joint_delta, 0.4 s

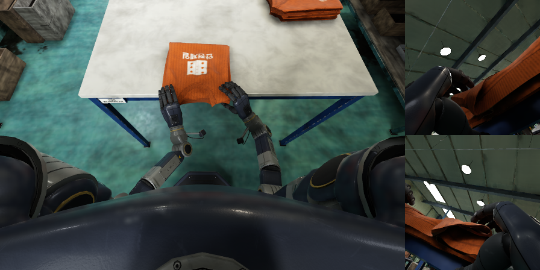R joints 46 3 -39 60 132 -74 -132, 491 -88 789, 69 70 -21, 15 15 98, 79, tips 15 0 124, 21 94 125, 4 94 125, -13 94 122, -28 95 107. L joints -21 -5 -10 66 -136 -71 137, 490 131 790, 94 26 -21, -20 -5 -98, 79, tips 15 0 124, 21 -94 125, 4 -94 125, -13 -94 122, -28 -95 107. Torso joints 527. Base. Head 0 69. Camera 88 0 1362, 36 0 -93, 0 -100 0

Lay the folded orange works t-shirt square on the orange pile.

R496499498517494520510498t500500500i500498500m500500500r500499500l500499501 L502500502516509520491498t500498500i500501500m500501500r501501500l500501501 B500500500
